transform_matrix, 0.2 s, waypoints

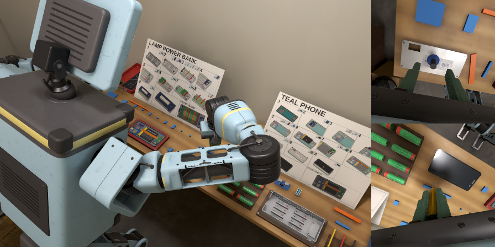R 427 -289 138, 1 1 -100, -65 76 0, 13. L 388 333 70, 0 -1 -100, 0 -100 1, 50. Base. Camera -218 -632 1075, 54 40 -75, 59 -81 -1
right matrix: -0.759 -0.651 0.008 0.427 -0.651 0.759 0.005 -0.289 -0.009 -0.001 -1.000 0.138; gripper: 0.013
left matrix: 1.000 0.002 0.001 0.388 0.002 -1.000 -0.006 0.333 0.001 0.006 -1.000 0.070; gripper: 0.050
base: 0.000 0.000 0.000

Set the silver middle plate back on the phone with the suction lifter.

right matrix: -0.759 -0.651 0.007 0.428 -0.651 0.759 0.005 -0.289 -0.009 -0.001 -1.000 0.138; gripper: 0.000
left matrix: 1.000 0.000 0.000 0.389 0.000 -1.000 -0.006 0.333 0.000 0.006 -1.000 0.053
